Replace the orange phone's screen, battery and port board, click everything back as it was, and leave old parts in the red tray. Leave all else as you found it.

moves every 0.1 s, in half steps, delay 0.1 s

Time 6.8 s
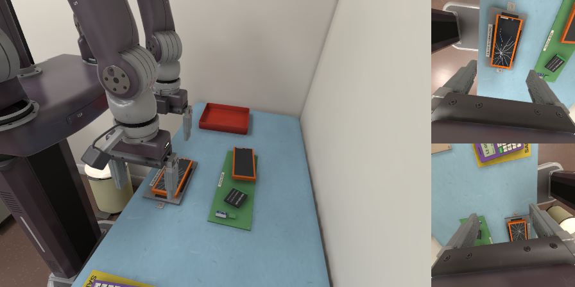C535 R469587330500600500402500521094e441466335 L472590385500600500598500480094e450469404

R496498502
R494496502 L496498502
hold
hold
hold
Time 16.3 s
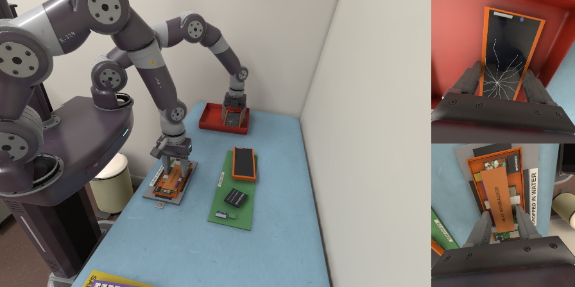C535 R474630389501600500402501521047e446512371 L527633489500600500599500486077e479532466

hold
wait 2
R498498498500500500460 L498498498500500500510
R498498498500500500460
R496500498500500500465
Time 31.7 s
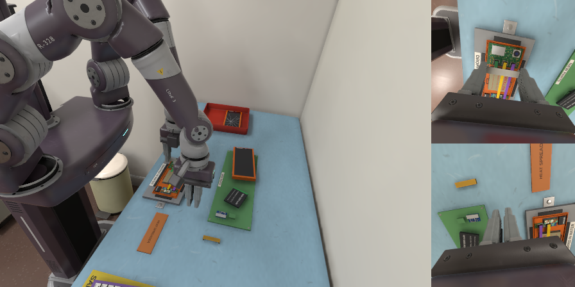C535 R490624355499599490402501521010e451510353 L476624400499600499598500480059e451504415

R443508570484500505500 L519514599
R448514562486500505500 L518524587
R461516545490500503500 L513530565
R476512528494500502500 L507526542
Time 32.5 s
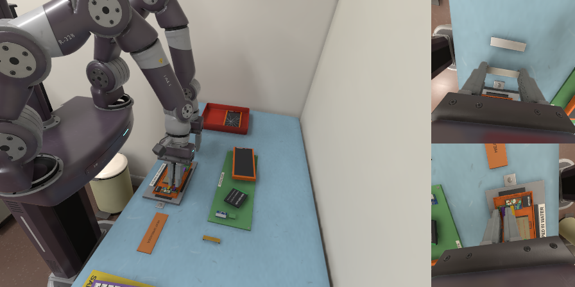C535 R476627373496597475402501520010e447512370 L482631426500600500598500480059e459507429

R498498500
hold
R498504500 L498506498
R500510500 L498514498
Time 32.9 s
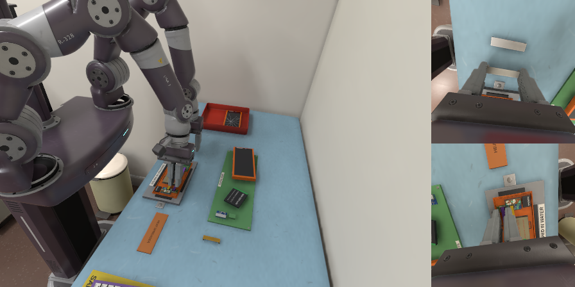C535 R475627373496597475402501520010e447512370 L481631426500600500598500480059e459507429

R500514498 L498516498
R500514498 L500512498
R498508500500502500500
R498502500 L498500500
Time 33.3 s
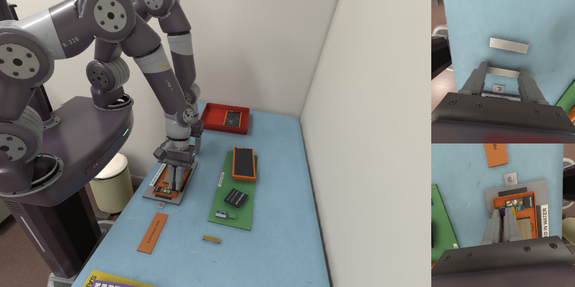C535 R476631373495597475402501521010e448514370 L481634426500600500598501480059e462510429

R498500500500500500500
hold
R498498500500500500490 L498500498498500500510
hold
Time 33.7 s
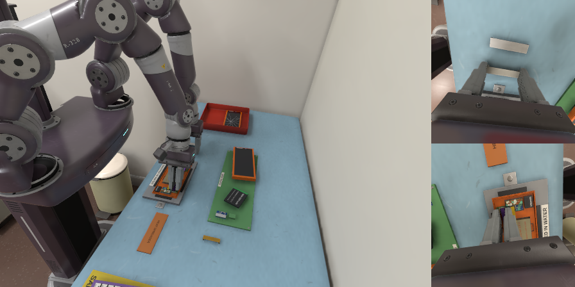C535 R476631374495597475402500521009e449515371 L481634426500600500598500480064e462510429

R500498498 L498498500500500500500
L500498500
hold
R500492498 L498482498
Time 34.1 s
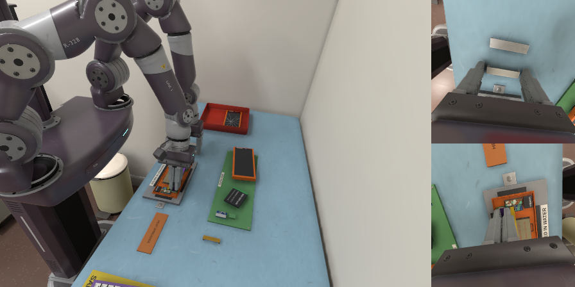C535 R476631374495597475402500521006e449515371 L481634426500600500598500480069e462510429

R500484498 L498464498
R498474498 L498468498
R498470498 L496486498500500500460
R501478484 L495486482498500500460
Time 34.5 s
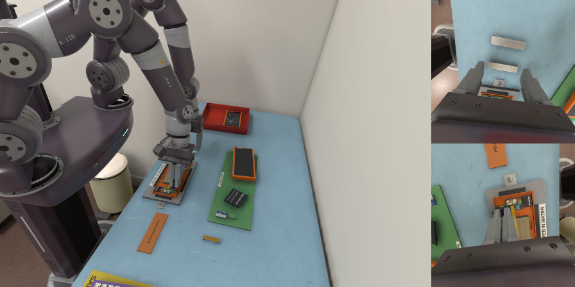C535 R476627373495597475402501521006e447513370 L481629426500600500598500480069e458506429

R507488463 L493476462496500500460
R511494435 L487474435492500503479
R516494415 L480478413488500503500
R517494405 L479486401484500503500
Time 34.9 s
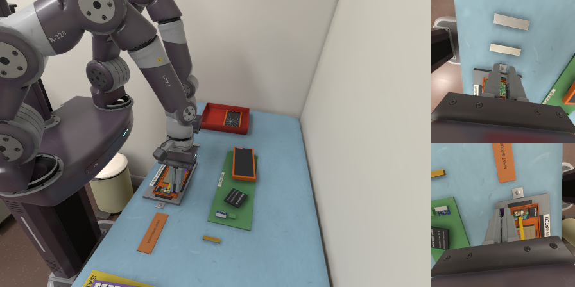C535 R478625364495597475402500521006e447510364 L480625416499600496598500480016e455504426

R517496405 L479494401484500503500
R517508405 L479498401484500503500
R518520410 L479498401484500503500
R515526429 L479504403484500503500
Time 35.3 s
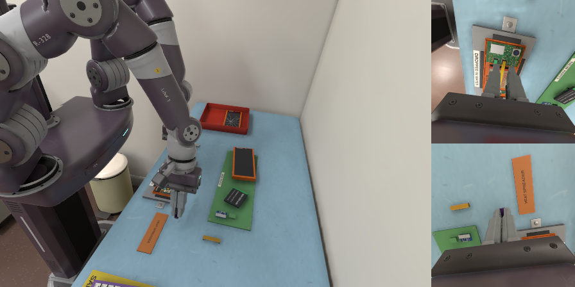C535 R482626343494597476402500521006e450510353 L476624395497599486598500480016e451504418

R508528449498498498500 L479510407484500503500
R504520474 L483512427486500503500
L488512451490500503500
L494508474
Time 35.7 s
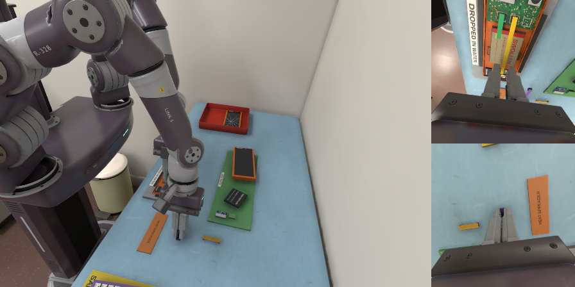C535 R484631334495597475402500520006e454514347 L472627377495597477598500480016e450508410

L497502490496500500500
hold
hold
R498508500500502498500 L498504502
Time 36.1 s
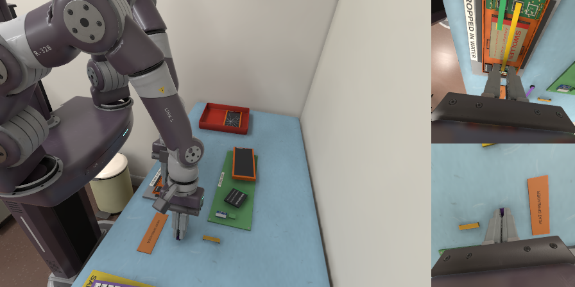C535 R484631334495597475402500520006e454514347 L472627375495597475598500480016e450510409

R498518500 L498512502498500502500
R498518500 L500514502
R500512500 L500514502
L498508500
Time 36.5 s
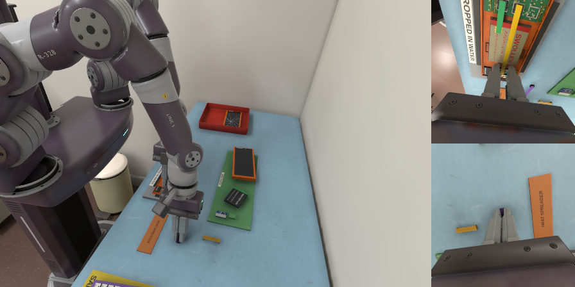C535 R484634334496597475402501521006e456516347 L472630375494596474598501480016e451512409

R498502500
hold
hold
R500498500
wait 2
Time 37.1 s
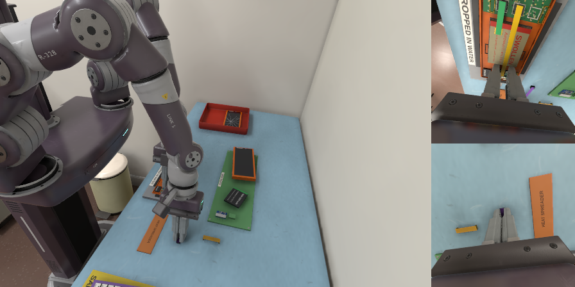C535 R484634334496597475402501521006e456516347 L472631375494596474598501480016e451513408

hold
R498498500500500500510 L498498502500500500484
hold
hold
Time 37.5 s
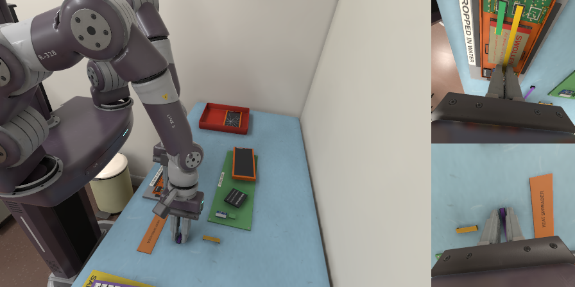C535 R484634334496597475402501521016e456516347 L472631375494596474598501480006e451513408

R498498502
hold
R498486502 L498494500
R498470500 L498486500
R496472500 L498474500
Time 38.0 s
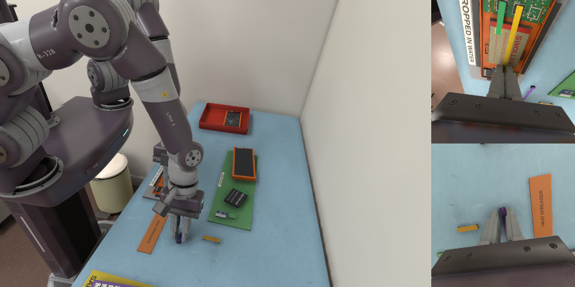C535 R484632334496597475402501521016e455515347 L472630375494596474598501480006e451513408

R496486502500500500503 L498470502
R495486516 L509476513
R493476537504500500500 L522486530
R487472565508500499500 L538494553
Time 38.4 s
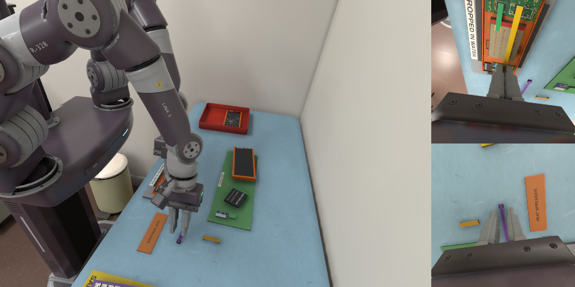C535 R483628336496597475402501521019e453512347 L473625377494596474598501480006e450509411

R480476590510500497500 L551494572
R479486602512500497500 L558496582502500498500
R480494606514500499500 L562498584
R480498606514500499500 L562500582
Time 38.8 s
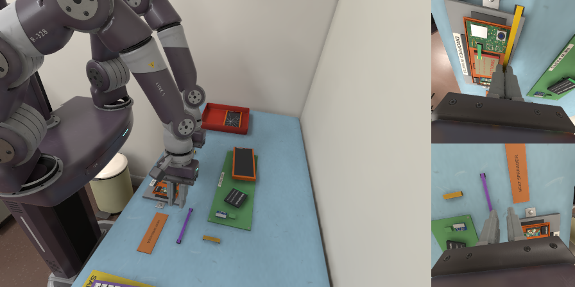C535 R480624355498598482402502521019e447508355 L485624392494596474598501480006e455509419

R479500604514498497500 L562500584
R479500604514498497500 L560508582
R478498606514500499500 L558518578
R477504602514500499500 L547528563
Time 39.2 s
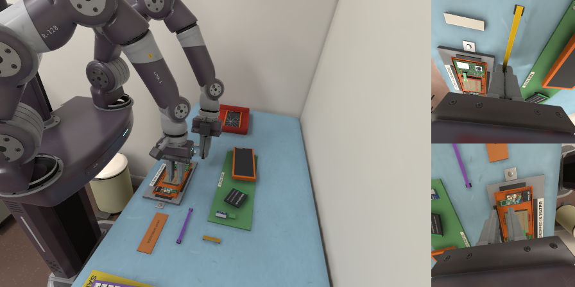C535 R476624377500600490402502520019e444508364 L498625410494596474598501480006e462511429

R479512598514500499500 L533532546
R482516582512500499500 L518524525
R486516555510500499500
R490512531 L500500500
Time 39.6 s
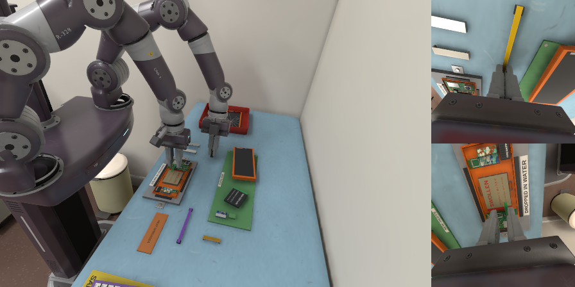C535 R472627396501600498402501520019e442510373 L504631419494596474598501480006e469517434

hold
hold
hold
hold
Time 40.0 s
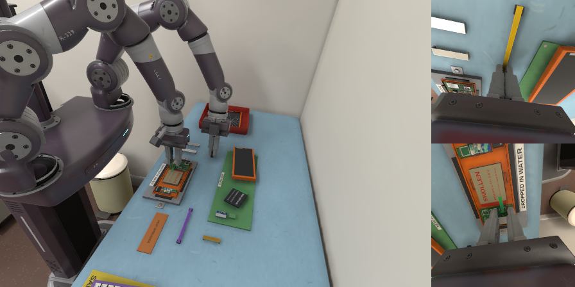C535 R472628399501600500402501520019e442512376 L504631419494597474598500480006e469518434

hold
R498498496 L498496496
hold
hold
hold
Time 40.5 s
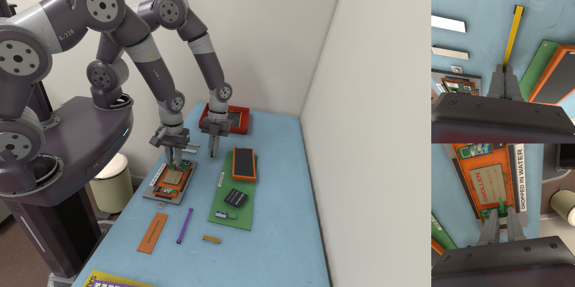C535 R472628399501600500402501520019e442511375 L504631418494597474598500480006e469517434

R498506498 L498508498
R498514498 L498516498
R498516498 L498516498
R500514500 L498512498502500500500
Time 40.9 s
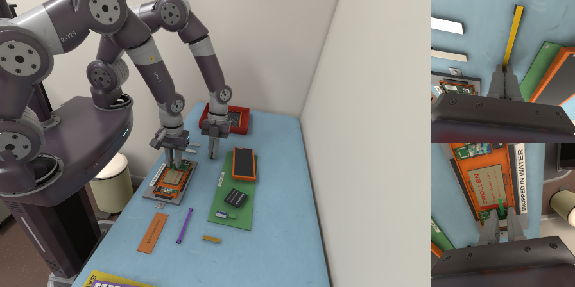C535 R472630398501600500402501520019e443512376 L504633418494597475598500480006e470519434

R498508500
R498502498 L498500500
hold
hold
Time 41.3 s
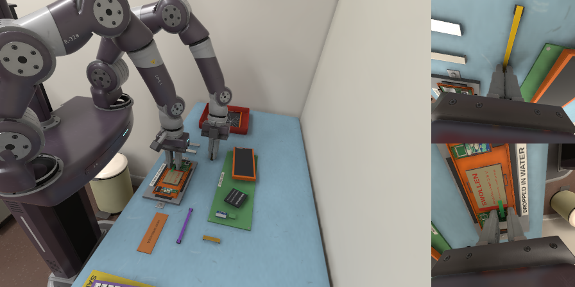C535 R472632398501600500402501520019e444514377 L504634418494597475598501480006e471520434

R498498498500500500481 L498500498500500500510
hold
hold
hold
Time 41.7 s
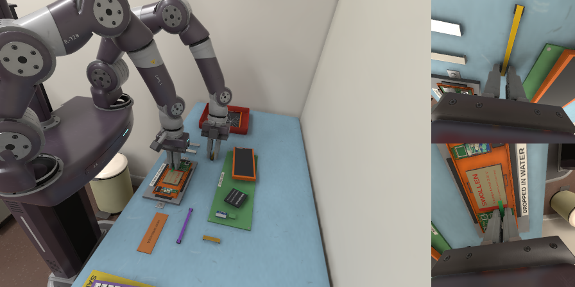C535 R472632398501600500402501521009e444514376 L504634418494597475598501480016e471520434

R498496500 L498494500
R498490500 L498478500
R498482500 L498464500
R498472498 L496472498
R498470494 L496486496500500498540
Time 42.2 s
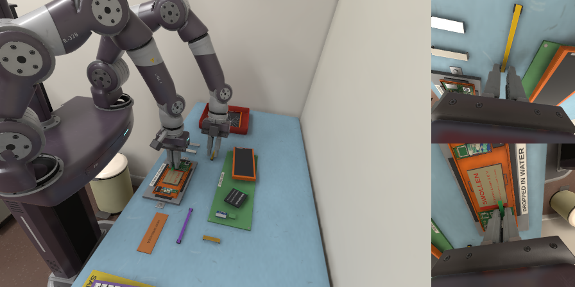C535 R472630398501600500402501520009e443513376 L504631418494597475598501480016e469517434

R498476476 L491488489502500500540
R495484452 L481482481504500500533
R492490422 L470476468508500497500
R491492400 L459476459510500497500
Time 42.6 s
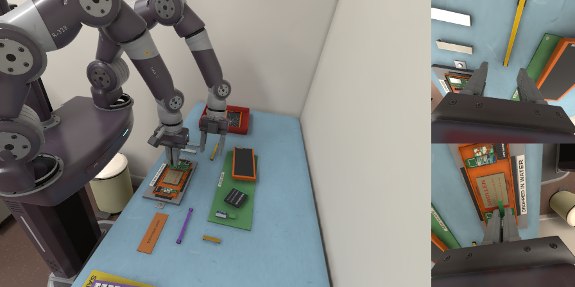C535 R471625394501600500402501520009e441509371 L503627417495597476598500480057e466514432

R492494390 L455482457510500499500
R492498388 L455490457510500499500
R492500390 L457496459510500499500
R492500390 L457498459508500497500
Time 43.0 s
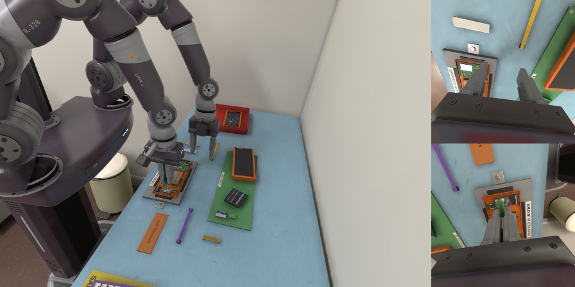C535 R470624371501600501402500520009e440505359 L494624408497599484598500480057e459509425

R492500390 L457500457508502497500
R490500390 L455500457510500499500
R490500392 L455500457510500499500
R491500398 L457504459508500499500
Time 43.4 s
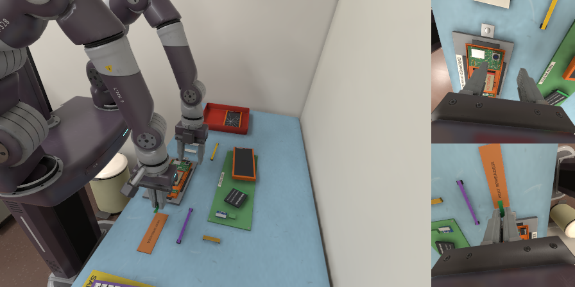C535 R468624348501600502402500520009e440503346 L485624398498600491598500480057e454507418

R492498420 L459510461508500499500
R496498448 L461516463508500497500
R498500474 L468514472506500498500
L479510483504500500500
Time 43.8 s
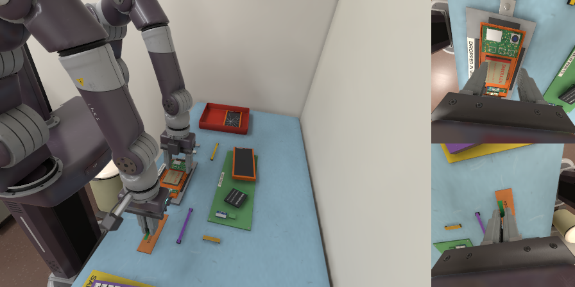C535 R467624331501600501402500521009e439503336 L476626390500600498598500480057e450508410

L489506493
hold
L498498500
hold
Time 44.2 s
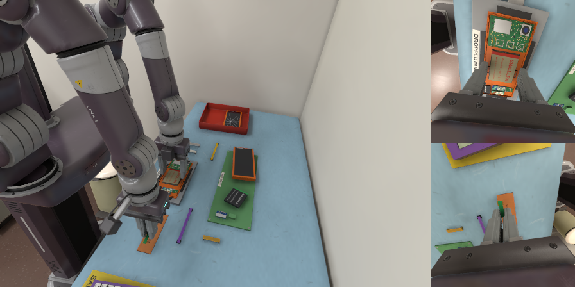C535 R467624330501600500402500520009e439503336 L473628387500600501598500480057e449509407

hold
hold
R500498502 L498500504
R500498504
R498498504
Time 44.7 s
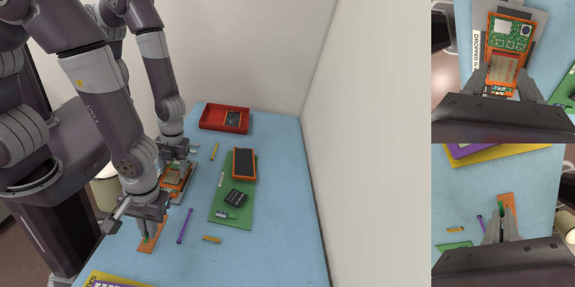C535 R467624330501600500402500520009e439503336 L473628387500600500598500480057e449509407

L500498502
hold
hold
L498504500
L498510498
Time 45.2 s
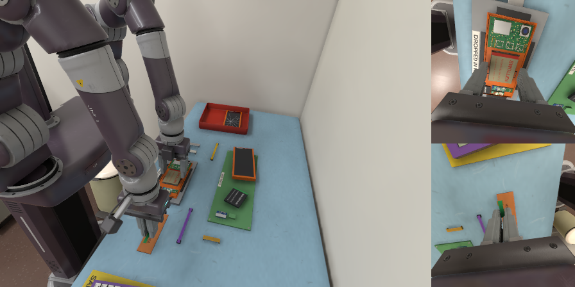C535 R467624331501600500402500520009e439503336 L474628387500600500598500480057e449509407

L498514498
L498514500
L498508502
hold
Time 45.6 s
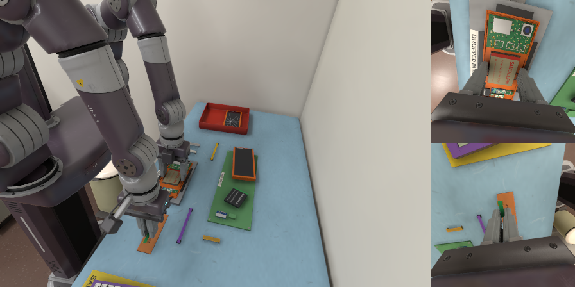C535 R467624331501600500402500520009e439503336 L473631387500600500598500480057e451511406

hold
hold
L498498500500500500460
L498498500500500500460
L498498502500500500460
